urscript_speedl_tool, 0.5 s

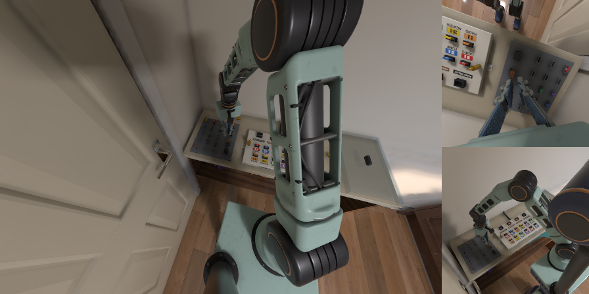R 32 590 469, 0 100 -1, -95 0 -32, 14. Base. Camera 702, 0 84 54, 100 0 0

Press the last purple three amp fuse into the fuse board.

speedl(in_tool([-0.175, 0.195, 0.014, 0.00, 0.02, 0.96]), a=5)
rq_move(229)
set_base([0.000, 0.000, 0.000])
